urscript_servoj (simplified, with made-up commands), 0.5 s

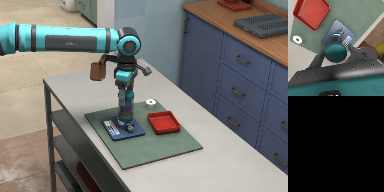R joints -1 8 86 0 86 -152, 742 16 142, 0 0 -100, -45 -89 0, 76. Camera 537 -1515 1024, 15 86 -49, 99 -15 4
servoj([-0.0230, 0.1422, 1.4974, 0.0000, 1.5019, -2.6473])
rq_move(80)

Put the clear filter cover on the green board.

servoj([-0.0219, 0.1398, 1.4994, 0.0019, 1.4957, -1.4398])
